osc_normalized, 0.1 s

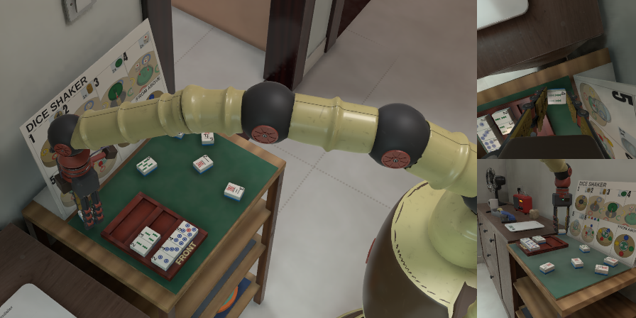R 825 231 59, 0 0 -100, 90 -43 0, 41. Camera 196 887 1396, 23 -56 -79, -90 -42 4

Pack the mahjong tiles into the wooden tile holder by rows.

[-0.115, -0.039, 0.050, -0.002, -0.001, 0.057, 0.46]
